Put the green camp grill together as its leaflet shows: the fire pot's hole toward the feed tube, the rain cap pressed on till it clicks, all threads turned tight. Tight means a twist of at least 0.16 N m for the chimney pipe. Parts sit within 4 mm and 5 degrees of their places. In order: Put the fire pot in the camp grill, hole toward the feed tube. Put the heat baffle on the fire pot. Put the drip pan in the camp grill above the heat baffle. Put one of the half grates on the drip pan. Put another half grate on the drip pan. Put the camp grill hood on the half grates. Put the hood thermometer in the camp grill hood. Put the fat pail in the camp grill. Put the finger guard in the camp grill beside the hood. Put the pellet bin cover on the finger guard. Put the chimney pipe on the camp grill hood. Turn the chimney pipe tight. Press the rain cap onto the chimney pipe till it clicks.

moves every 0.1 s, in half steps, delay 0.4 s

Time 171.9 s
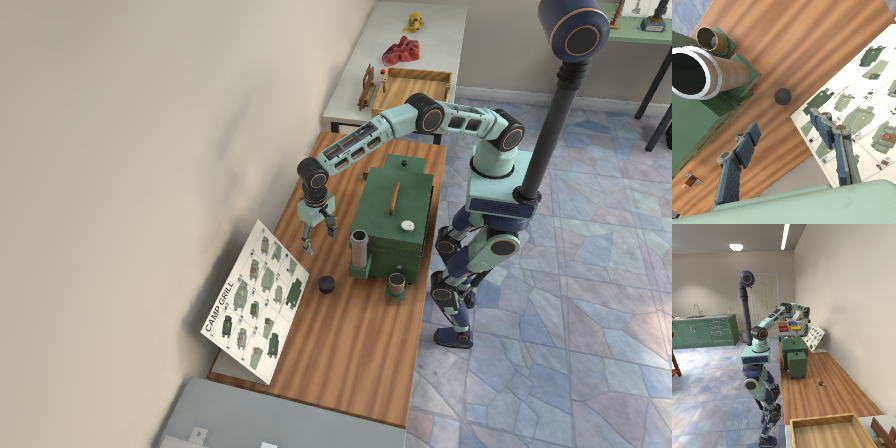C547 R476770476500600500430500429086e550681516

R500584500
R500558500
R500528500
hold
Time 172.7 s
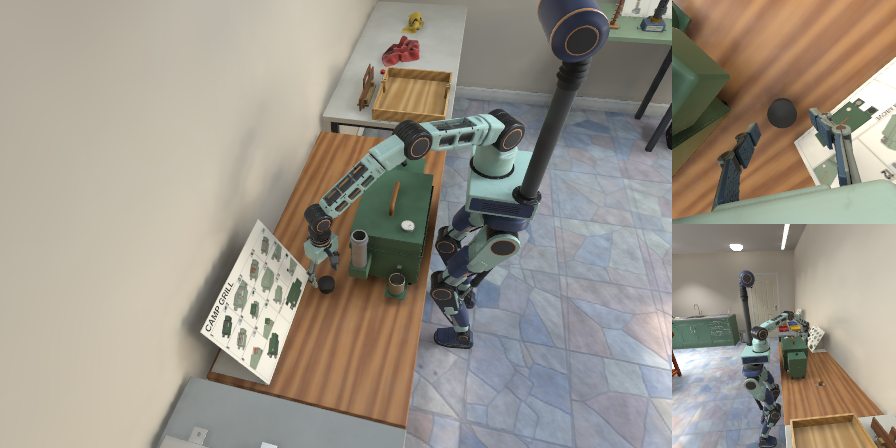C547 R476806476500600500429500429086e545697513

hold
R503514503502498499500
R506530504
R505542502499498498500
R503544501
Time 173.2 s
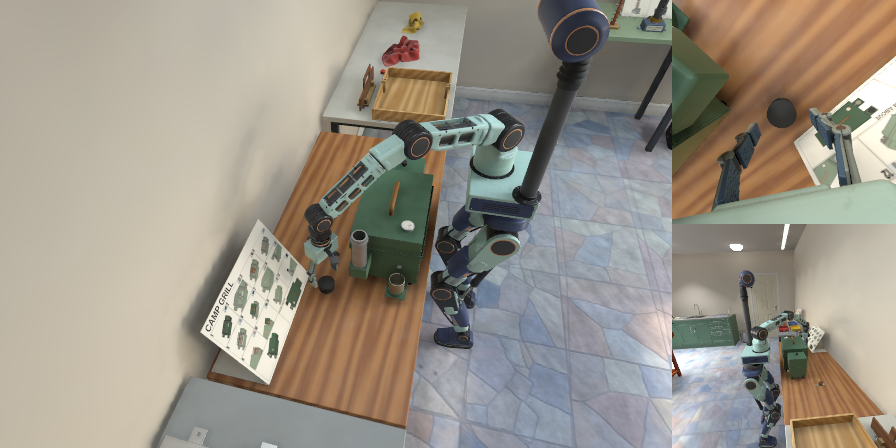C547 R476806476500600500429500429086e545697513

R500538500
R500528500
R500514500
hold
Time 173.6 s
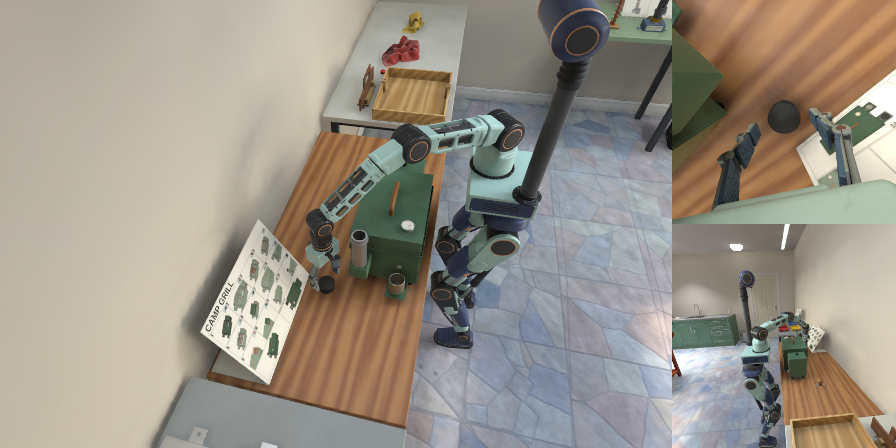C547 R477814476501600500430501428086e544702513

hold
hold
R500500500500500500460
R500500500500500500460
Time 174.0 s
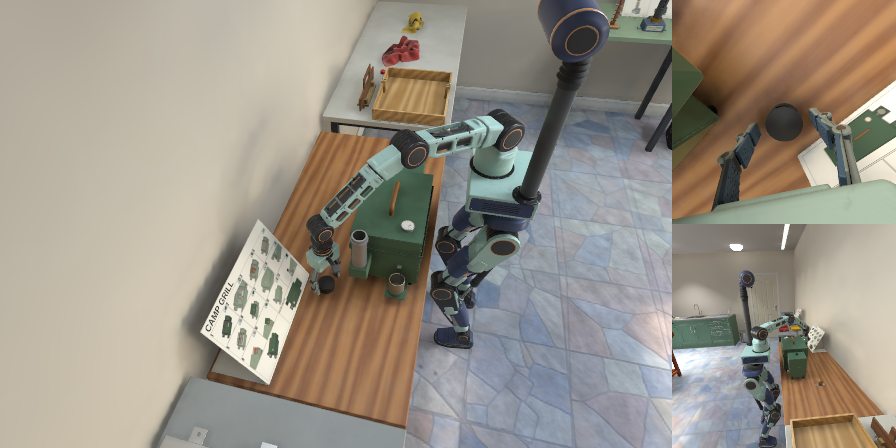C547 R477818476501600500430501428086e544705512

R500500500500500500460
R500500500500500500460
R500500500500500500460
R500500500500500500490
R500500500500500500490
R500500500500500500490
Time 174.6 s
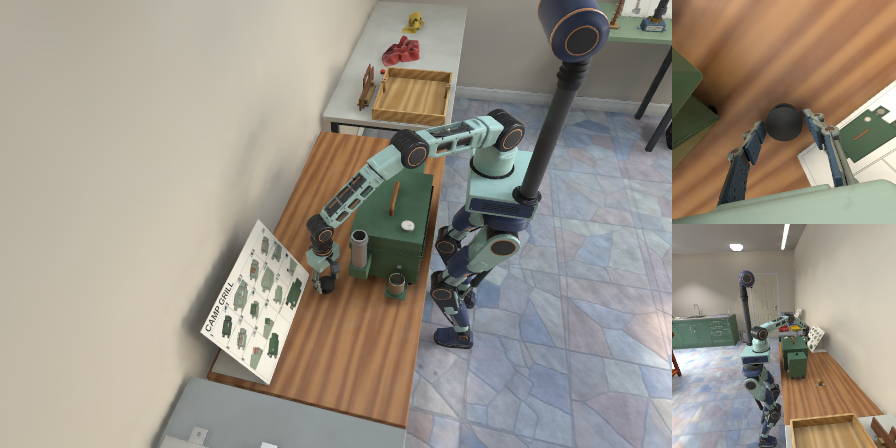C547 R477818476501600500430500428058e544705512

hold
hold
hold
hold
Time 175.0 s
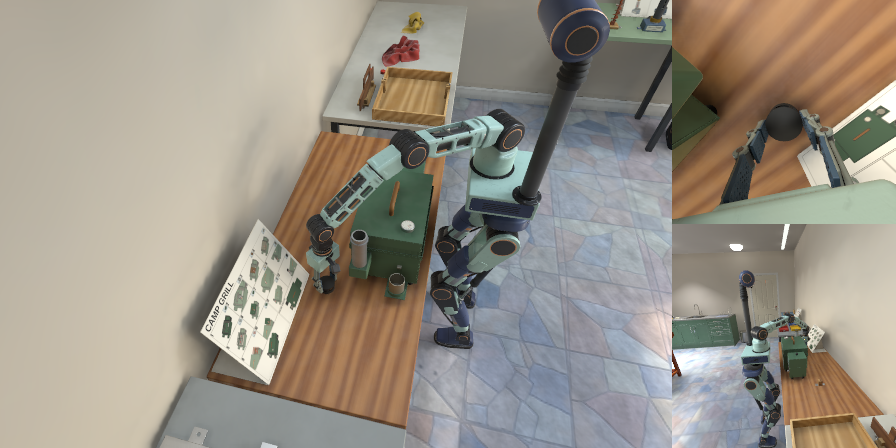C547 R477818476501600500430500428056e544705512

R500478500
R500450500
R500422500
R500404500
R500394500
R500386500
R500384500
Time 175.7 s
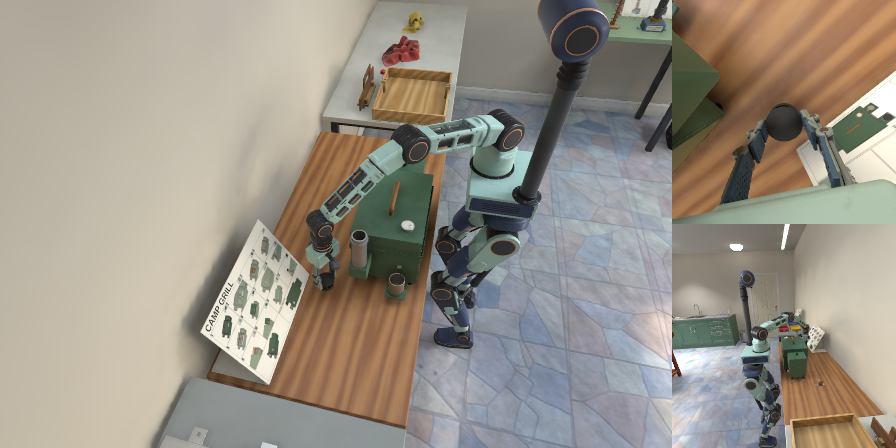C547 R477808476500600500430500428056e545697513

R502382499502502499500
R507384501502504499500
R512388501500506500500
R519386505500508500500e528444518
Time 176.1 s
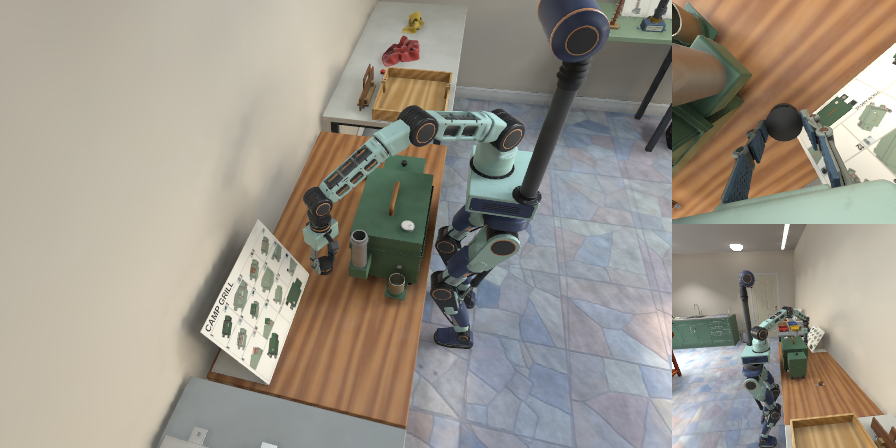C547 R477783476500600500430500428056e549684515

R529390507502510499500
R542394510503512501500
R556408513503516501500
R568434516503520501500
